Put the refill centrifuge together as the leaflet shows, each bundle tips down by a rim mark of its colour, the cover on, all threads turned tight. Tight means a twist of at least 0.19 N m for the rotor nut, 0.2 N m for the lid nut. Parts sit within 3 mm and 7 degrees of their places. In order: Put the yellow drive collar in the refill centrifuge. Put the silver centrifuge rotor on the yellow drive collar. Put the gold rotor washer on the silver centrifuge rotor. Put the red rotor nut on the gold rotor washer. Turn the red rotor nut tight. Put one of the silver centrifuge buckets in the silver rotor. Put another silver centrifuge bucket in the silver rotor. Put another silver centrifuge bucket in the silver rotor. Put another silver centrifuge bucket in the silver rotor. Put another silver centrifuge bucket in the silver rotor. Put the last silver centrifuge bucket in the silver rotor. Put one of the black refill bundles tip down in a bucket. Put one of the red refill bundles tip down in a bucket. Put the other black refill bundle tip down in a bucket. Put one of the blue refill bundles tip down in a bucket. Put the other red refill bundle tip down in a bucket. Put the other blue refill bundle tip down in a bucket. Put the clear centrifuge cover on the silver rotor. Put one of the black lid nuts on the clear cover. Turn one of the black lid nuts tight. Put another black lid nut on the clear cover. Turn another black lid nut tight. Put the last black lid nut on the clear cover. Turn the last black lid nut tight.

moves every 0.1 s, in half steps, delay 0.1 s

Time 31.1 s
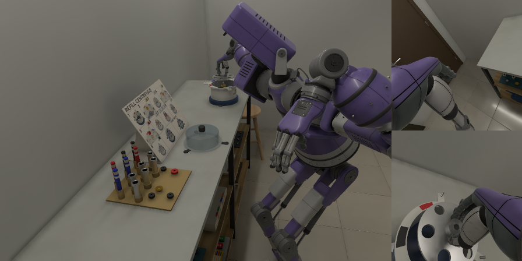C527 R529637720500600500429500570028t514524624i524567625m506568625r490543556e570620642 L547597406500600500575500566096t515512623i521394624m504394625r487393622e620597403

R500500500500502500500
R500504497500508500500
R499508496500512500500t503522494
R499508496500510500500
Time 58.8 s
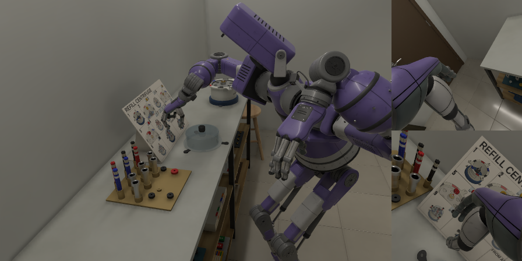C527 R461647561500600501400500501041t515519624i524575625m506574625r490540566e519595629 L545597400500600500575500566096t515512623i521394624m504394625r487393622e618596397

R497526399497486500500e419476429
R499526398499486498500e422478424
R500526399500486500500e427490417
R500526396498486501500
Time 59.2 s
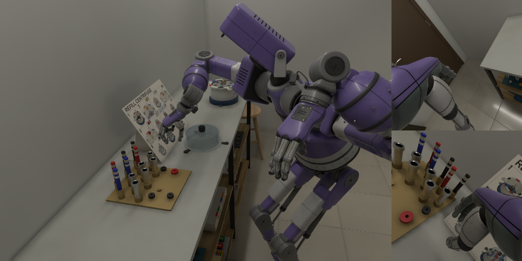C527 R460654536500600501401500489041t515519624i524575625m506574625r490540566e501589614 L545597400500600500575500566096t515512623i521394624m504394625r487393622e618597397

R501530403498486501500
R502538411498486501500
R502544436
R502548470500496500500
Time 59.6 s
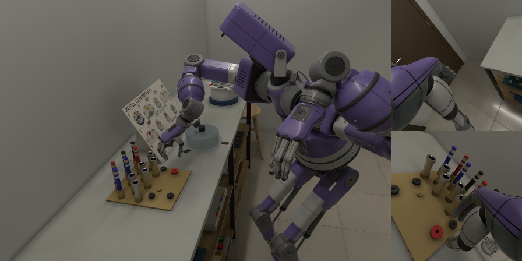C527 R460661515500600500402500479041t515519624i524575625m506574625r490540566e488589595 L545597400500600500575500566096t515512623i521394624m504394625r487393622e618596397

R501534494
R500514500
hold
hold
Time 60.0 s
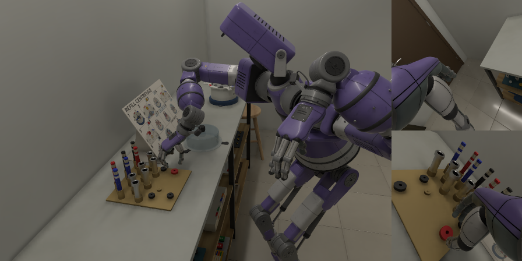C527 R460667513500600501402500478041t515519624i524575625m506574625r490540566e485592590 L545597400500600500575500566096t515512623i521394624m504394625r487393622e618596397

R501518502
R501536502497500500500
R500542500
R502536499
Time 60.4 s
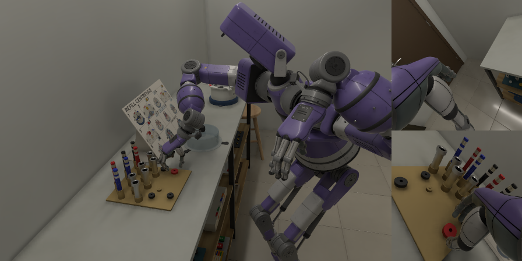C527 R461672513500600499402500478041t515519624i524575625m506574625r490540566e485594589 L545597400500600500575500566096t515512623i521394624m504394625r487393622e618596397

R502522499
hold
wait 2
Rt500504500i500495500m500495500
hold
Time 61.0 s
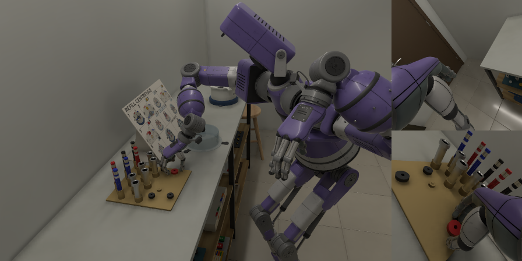C527 R461676513500600499402500478041t515519624i524575625m506574625r490540566e485597588 L545597400500600500575500566096t515512623i521394624m504394625r487393622e618596397

Rt500504500i500495500m500495500
Rt500503500i500495500m500495500
Rt500503500i500495500m500495500
Rt500503500i500495500m500495500
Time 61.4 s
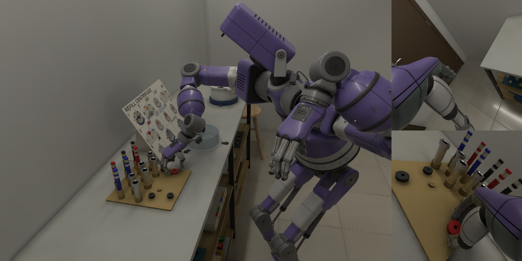C527 R461676513500600499402500478030t515523624i524569625m506568625r490540566e485597588 L545597400500600500575500566096t515512623i521394624m504394625r487393622e618596397

Rt500499500i500495500m500499500
Rt500502500i499499500m500499500
Rt501510498i499497499m500496498r500500498
Rt502516496i499495498m500493497r500500497
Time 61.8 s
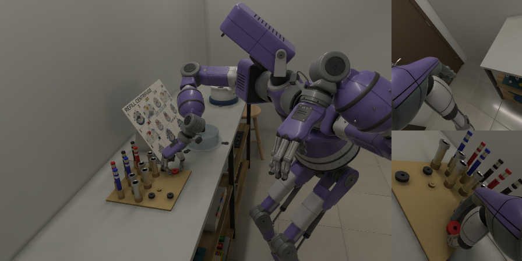C527 R461676513500600499402500478028t515522624i524565626m506566626r490540566e485597588 L545597400500600500575500566096t515512623i521394624m504394625r487393622e618596397

Rt501512498m500495498r500500497
Rt500512498i499494498m500494498r500500497
Rr500500497
Rr500500497
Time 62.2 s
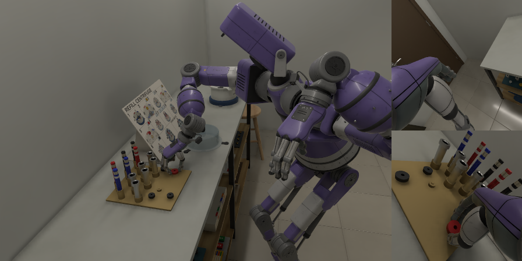C527 R461676513500600499402500478025t515525624i524565625m506565625r490540562e485597588 L545597400500600500575500566096t515512623i521394624m504394625r487393622e618596397

Rr500501497
R500484503e504498507
R500452503r500501497
R499432521500504500500
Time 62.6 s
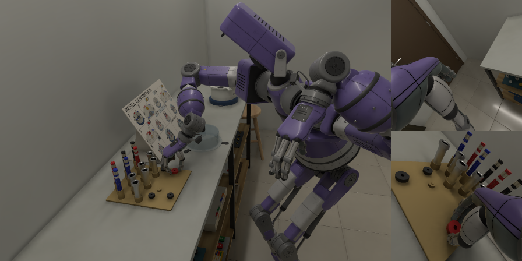C527 R461674513500600499402499478025t515525624i524565625m507565625r490541559e485597589 L545597400500600500575500566096t515512623i521394624m504394625r487393622e618596397

R499428552502508499500t501514497i499494499m499493498r500501498
R498442579502512499500
R499460597500514500500t501516496i499492498m500492497r500502499
R500472604500514500500t501517496m500491497e566510593
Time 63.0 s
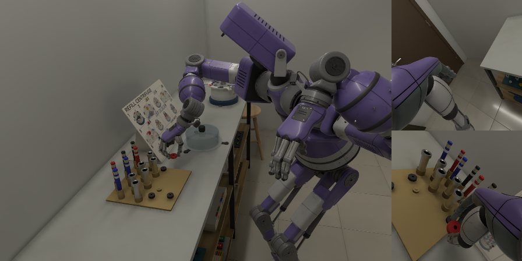C527 R460660523500600500401500484024t515525624i524565625m506565625r490542556e491589600 L545597400500600500575500566096t515512623i521394624m504394625r487393622e618596397

R499472607502516499500
R500472604502516499500
R500474604500516500500
R502474604500516500500
